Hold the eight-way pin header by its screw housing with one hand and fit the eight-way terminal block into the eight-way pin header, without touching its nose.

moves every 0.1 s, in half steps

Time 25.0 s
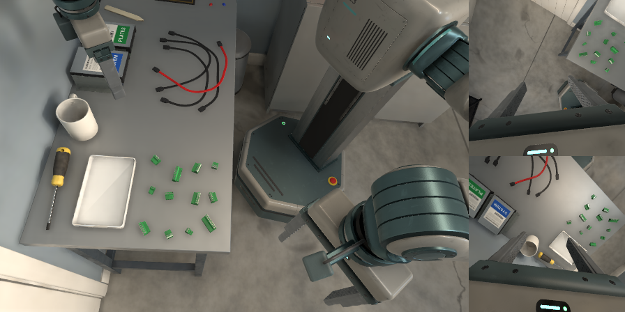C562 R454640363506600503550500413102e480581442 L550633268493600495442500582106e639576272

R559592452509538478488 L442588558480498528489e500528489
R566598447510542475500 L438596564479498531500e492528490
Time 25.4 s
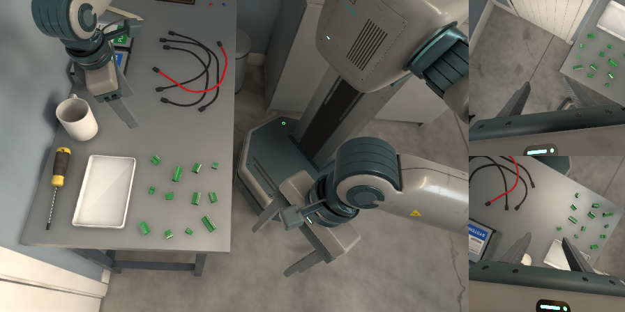C562 R465657354521598506527501404078e480591431 L539649277477596482442501581085e638580270

R569602442505542473487 L437598567478500533489
R568602440503542471500 L437596567478500533500
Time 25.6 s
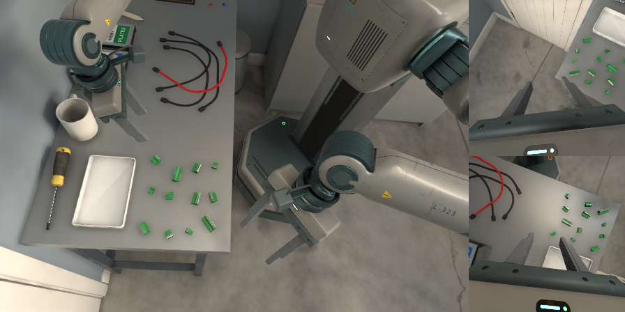C562 R471666348530595505515501401065e481598426 L534658283468592476441501581074e635583270

R568600440501544472490 L437596567478500533490
R564596441499542473500 L435596567478500533500
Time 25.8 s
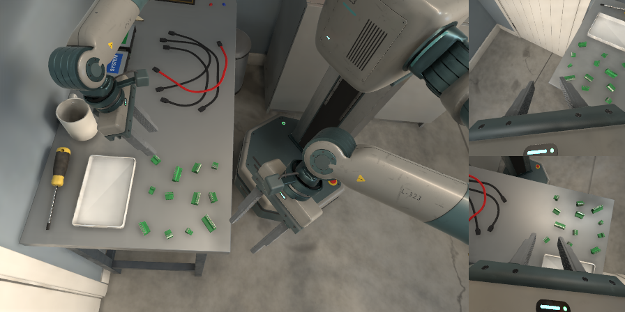C562 R476675343538593501502501400055e481605423 L529666288460587470441501581064e630586269

R559588445497540473497e506576470 L437596569478500533491
R550572455496532478500 L439592568480500533500
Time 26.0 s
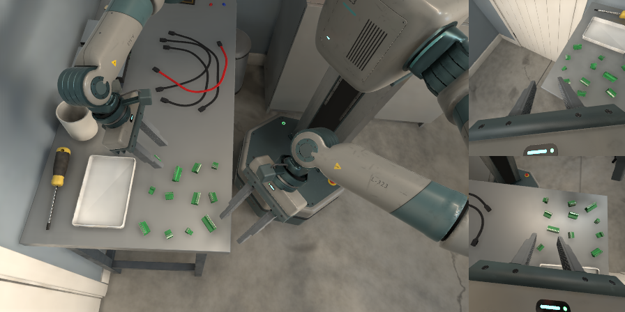C562 R481682338545589496491501400052e482611421 L523674293453580464441501581055e622592269

R537552466497524484500 L443584562481500530497e397584515
R523530481497514491500 L453568553483500525500e412576516
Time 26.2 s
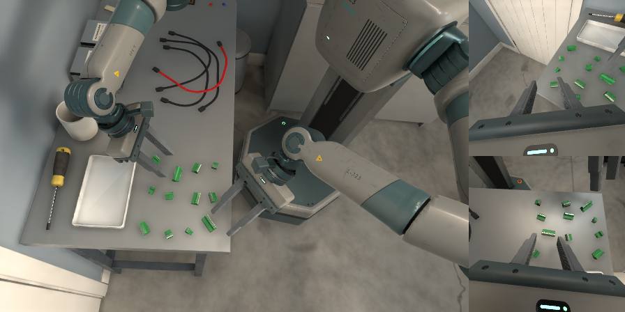C562 R484687335548587493484500401052e482615420 L518682298446574460441500580052e613599270

L467548539488500519500e434562517
L481528524491500512500e463542509
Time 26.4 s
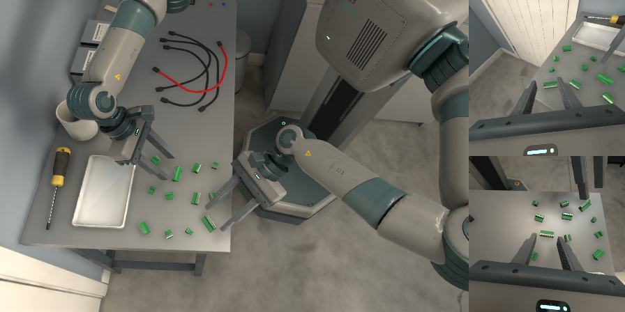C562 R485688334549586491483500402052e482617419 L516686301442570457440500580052e607604272

R503498501 L491512512e482524504
Le491510503
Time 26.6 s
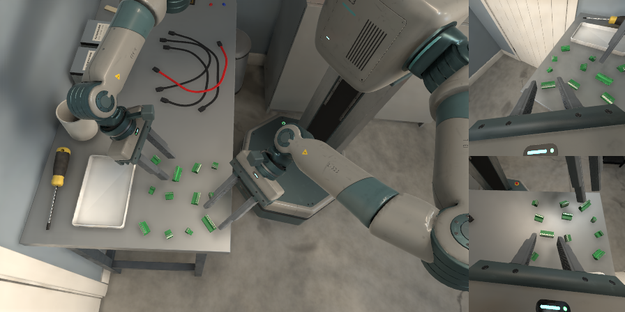C562 R485688334549586491483500402052e482617420 L515687302441568456440500580052e605607272

hold
hold
hold
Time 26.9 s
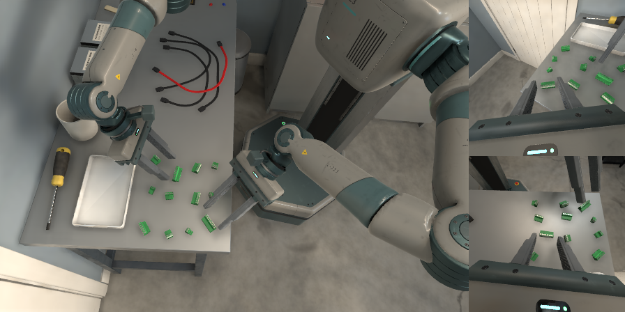C562 R485688334549586491483500402052e482617420 L515687302441568456441500580052e604607272

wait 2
R504496505 L503496503
hold
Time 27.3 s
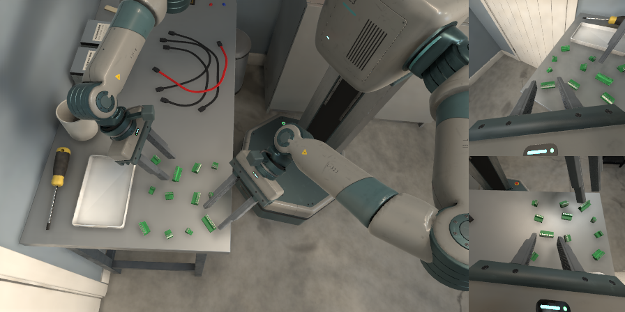C562 R485688334549586491483500402052e482617420 L515687302441568456441500580052e604607272

hold
R501496504
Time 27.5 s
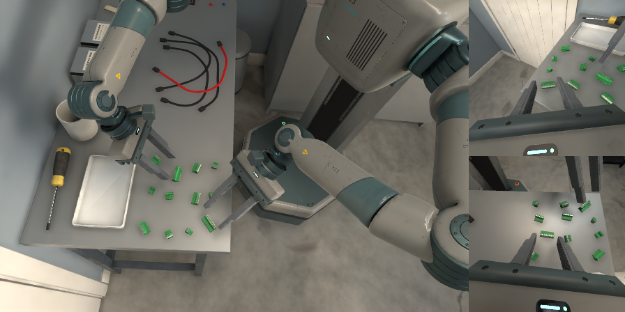C562 R485688335549587491483500402052e482617420 L515687302441568456441500580052e605607272

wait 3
R503504503 L498504501
R505512502 L496512499
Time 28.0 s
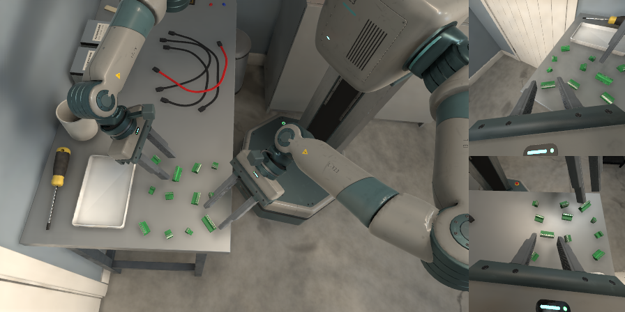C562 R485688335549587491483500402052e482617420 L515687302441568456440500580052e605607272

R507524502 L492522496
R508530499 L490530495e492520501
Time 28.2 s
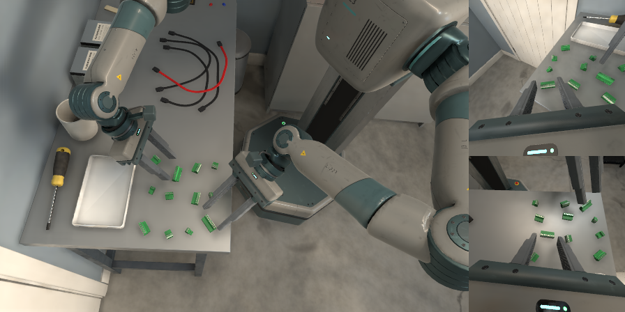C562 R485689335549586491483500402052e482618420 L514689302441568456440500580052e604608272

R510532499 L492532494e494522500
R508528499 L492530494e494520500
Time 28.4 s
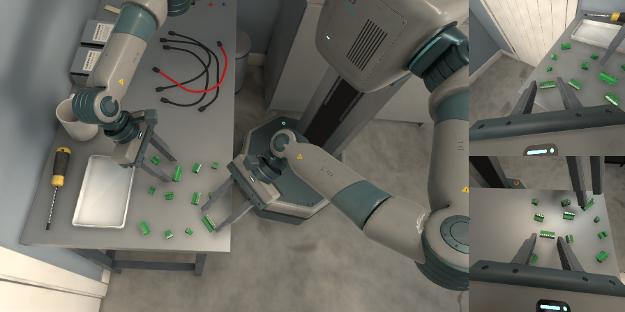C562 R486692334550586491483500402052e482620420 L513692301441568456441500580052e603610273

R507520502501500502500 L494522496e496514499
R505512502 L496514499
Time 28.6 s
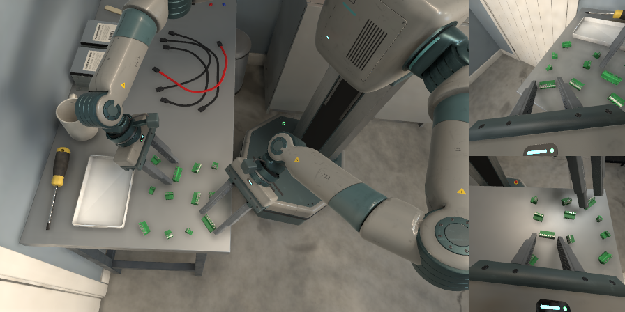C562 R487695334549587491483500402052e482621419 L512694301441568456441500580052e603612273

hold
hold
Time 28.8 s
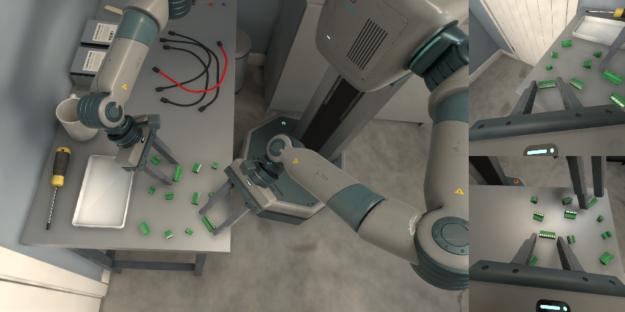C562 R487695334549587492483500401052e483621419 L512695301441568456441500580052e602612273

hold
R501498504500500500460 L501498502501502502460
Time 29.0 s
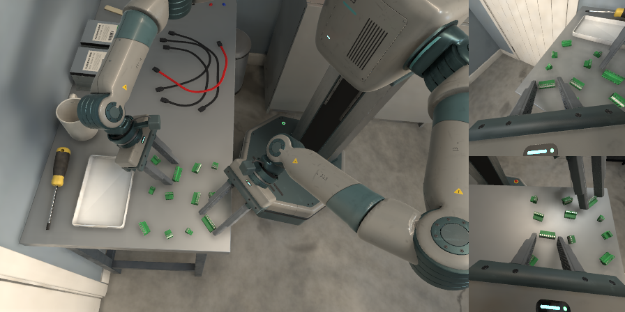C562 R487696334549587492483500402052e483621419 L512695301441568456441500580052e602612273

R501498504500500500460 L501496502501502502460
R501498504500500500460 L501498502500500500460
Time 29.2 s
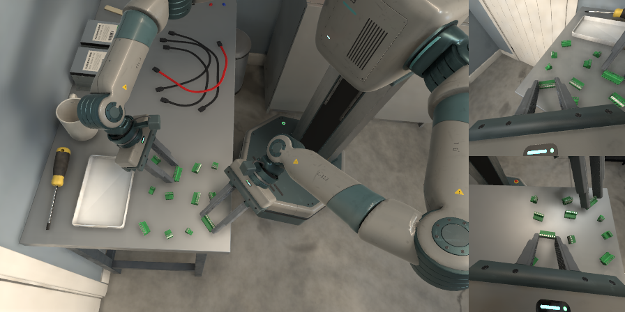C562 R487696334549587492483500401040e482621419 L512695301441568457441500581040e603612273

R503498501500500500490
R501498502500500500490
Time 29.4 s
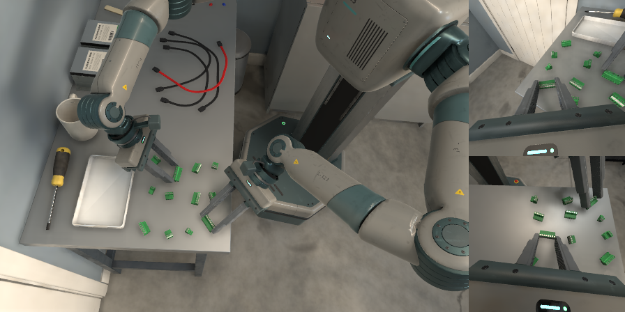C562 R487696334549587492483500402040e483621419 L512695301441568457441500581040e603612273

R501498502500500500490
hold
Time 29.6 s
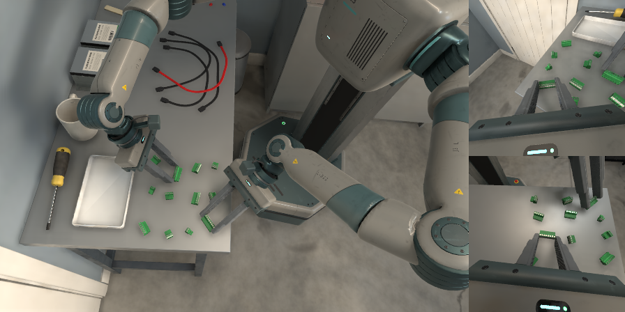C562 R487696334549587492483500402040e483621419 L512695301441568457441500581040e603612273

hold
R503498503
hold
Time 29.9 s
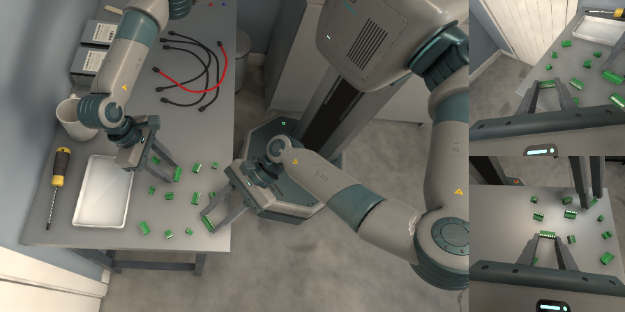C562 R487696334549587492483500401040e483621419 L512695301441568457441500581040e603612273

hold
hold
R501490502 L503490501
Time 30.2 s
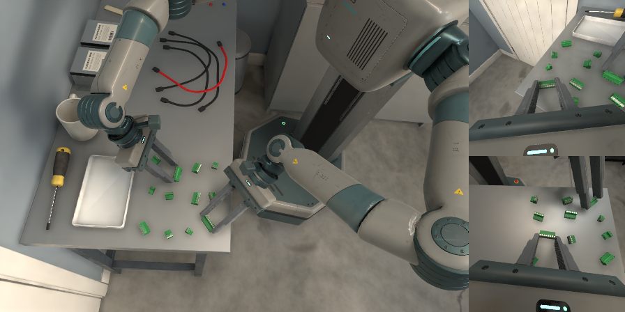C562 R487696334549587492483500401040e483621419 L512695301441568457441500581040e603612273

R501482502 L501480504
R494468502498498501500 L497466510500504500500
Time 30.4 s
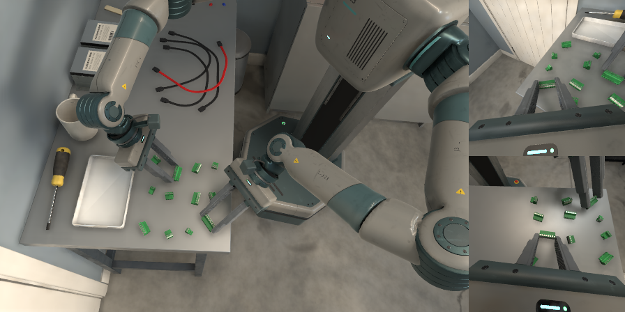C562 R487694334549587492483501401040e483620419 L512693301441568457441500581040e603612273

R485460501498492501500 L488458521500512500500
R468460501498484501500 L469460545500526500500e492470507
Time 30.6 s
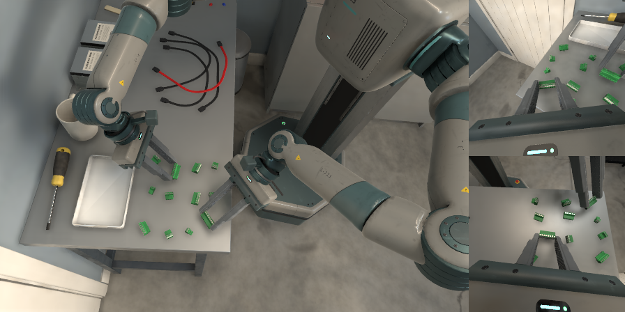C562 R485691334549587492485500401040e483619419 L511690302440568459444500583040e603610273

R457468498500476500500 L451468570500538500500e481470511
R461482497500476500500 L431482599500552500500e466478518
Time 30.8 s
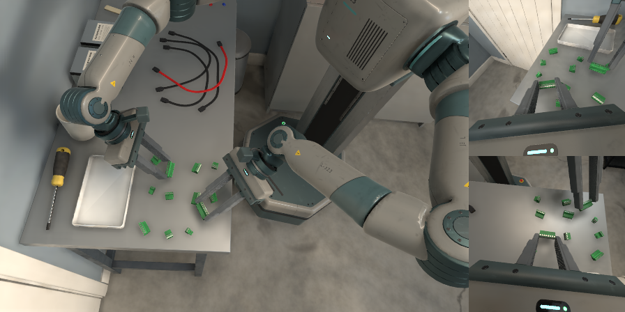C562 R482689334550587495490499400040e485619414 L508688306437568464451500587040e602607273

R474492499501478502500 L420492615500562500500e460484520
R492498501501486502500 L419496620500566500500e457488523
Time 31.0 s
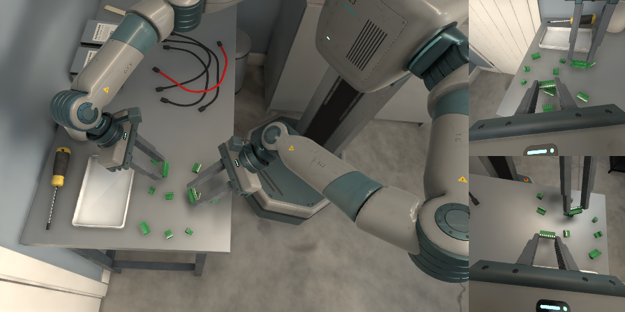C562 R479688333550587499498500400040e489620408 L499687318431569478470501595040e599605275

R506496504 L425496613501562502500e456488526
L443496590501550502500
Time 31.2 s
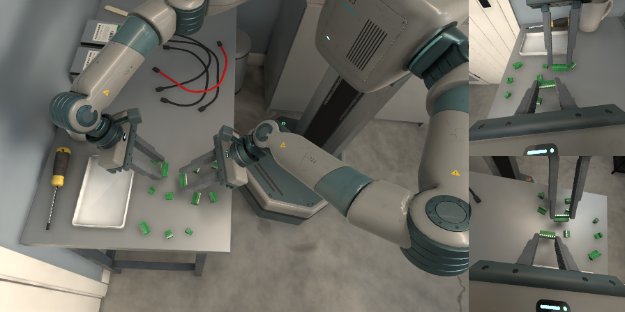C562 R479688333550587500500500400040e491620406 L493687327428568491488500599040e595604277

R508498506 L459498565501534502500
L479498537500520500500
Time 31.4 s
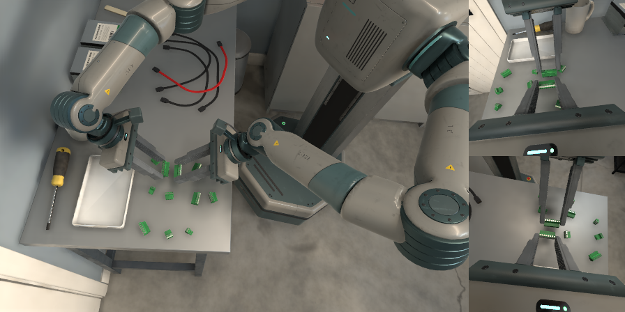C562 R480688333549587500500500400040e490619406 L490687332427568498497500600040e592603279

hold
hold
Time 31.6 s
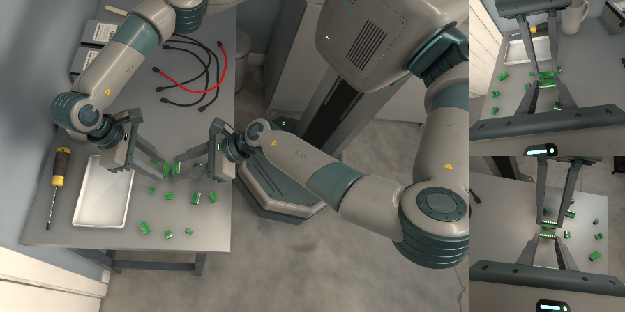C562 R480688333550587500500500400040e490620406 L489687333427568500500500600040e591603280

L501498502
hold
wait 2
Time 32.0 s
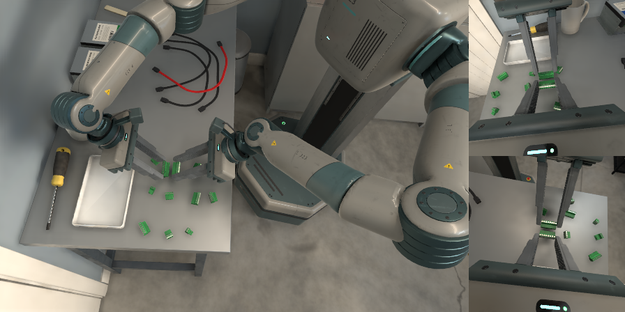C562 R480688333550587500500500400040e490620406 L489687333427568500500500600040e591603280

hold
R508496504
R510496505
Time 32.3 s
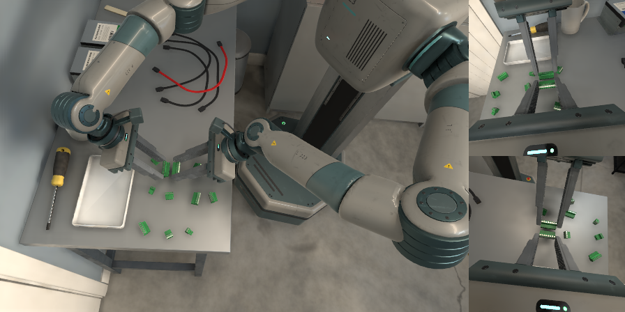C562 R480688333550587500500500400040e490620407 L489687333427568500500500600040e591603280

R514496504499502498500
R514496504
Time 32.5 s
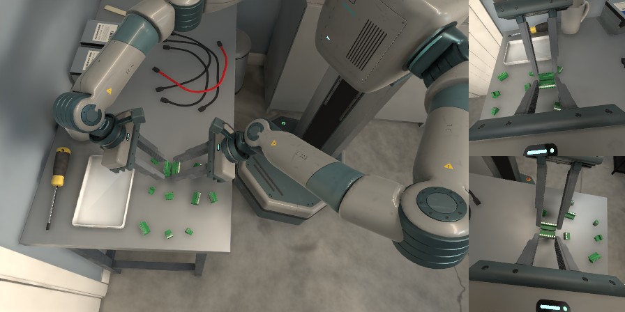C562 R481688333550587500500500400040e489619408 L489687333427568500500500600040e591603280

R512498504
R512498504
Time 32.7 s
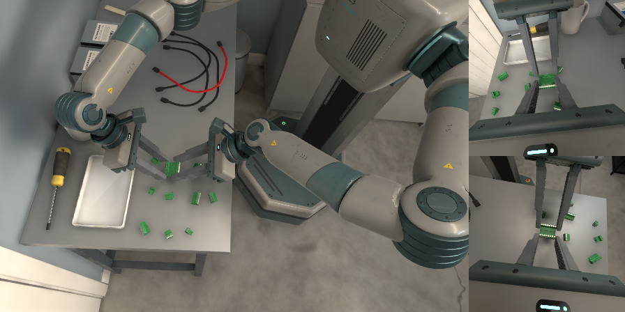C562 R482688333550586499499500400040e489619408 L489687333427568500500500600040e591603280

R510498505
R512496504
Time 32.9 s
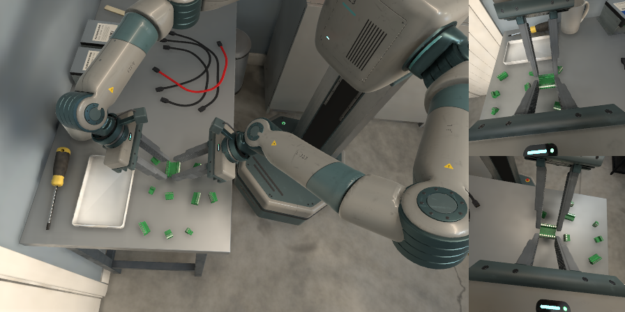C562 R482688333550587499499500400040e488619409 L489687333427569500500500600040e591603280

R512496504
R514498504
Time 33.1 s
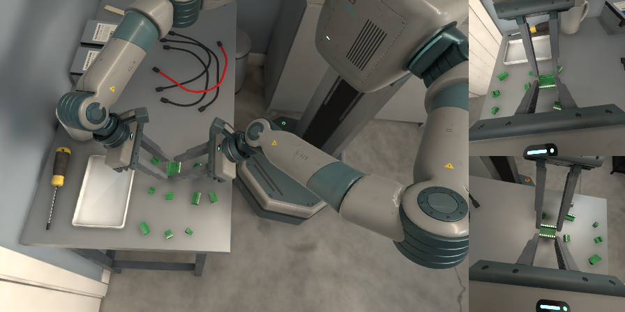C562 R483688333550587499499500400040e488619410 L489687333427569500500500600040e591602280

R514498504
R514498504
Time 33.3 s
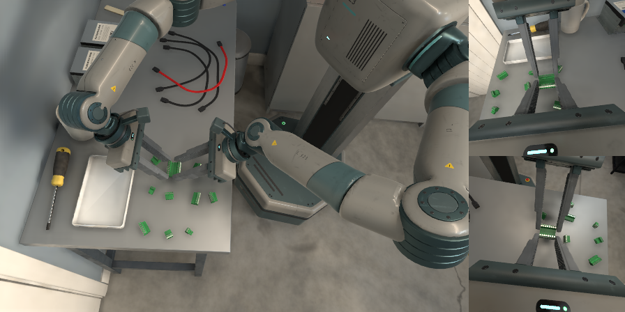C562 R483688333549587499499500400040e488619410 L489687333428569500500500600040e591602280

R516498503
R516498503
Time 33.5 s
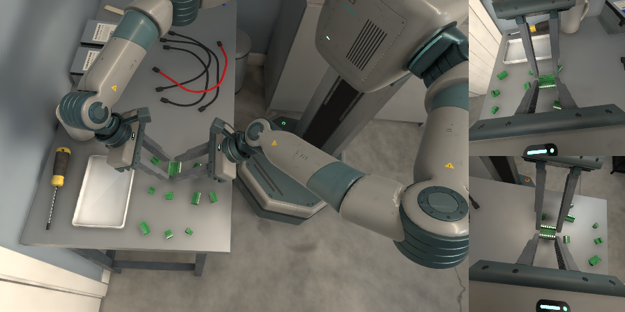C562 R483687333549587499499500400040e487618411 L490688333428569500500500600040e591602280

R503498503500500500500 L501498502500500500500
R501498502499500498500
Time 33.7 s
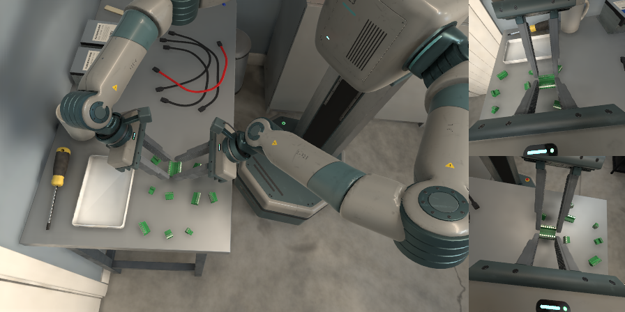C562 R483687333549587499499500400040e487618411 L490687333428569500500500600040e592602280

hold
hold
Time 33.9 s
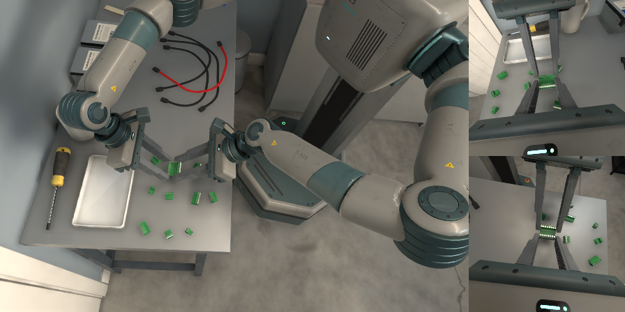C562 R483687333550587499499500400040e487619411 L490687333428569500500500600040e591602280

hold
hold
R503500503499500492500 L501498504499500503500
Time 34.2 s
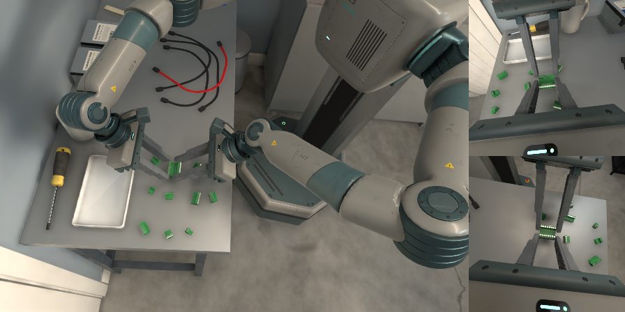C562 R483687333550587499499500400040e487619410 L490687333428569500500500600040e591602280

R505502502498500484500 L501498502499500504500
R505504502501500478500 L503498501500500506500
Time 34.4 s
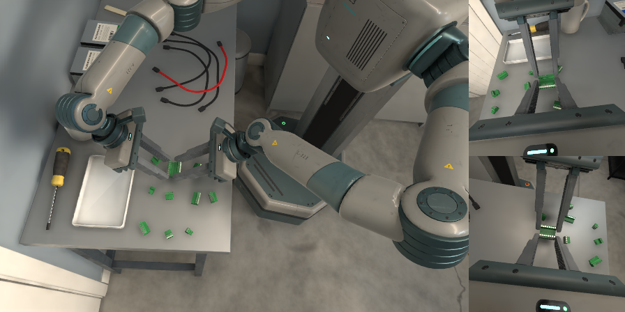C562 R483688334555584499499499400040e489620409 L490688333427568499500500600040e591603279

R507502502499500479500 L503498501500500506500
R509500501499500485500 L503496501500500506500
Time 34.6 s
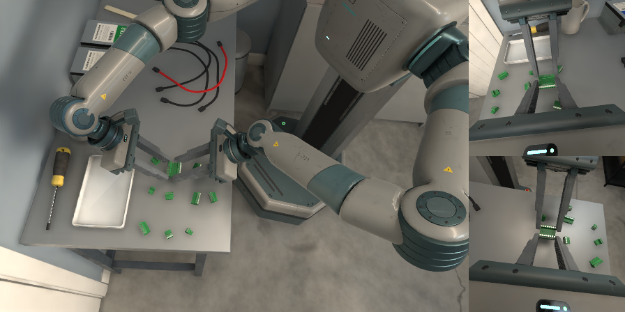C562 R483688333560580499499499400040e492624404 L490688333426567499499500600040e592604279

R508498504500500494510
R508498504499500498508
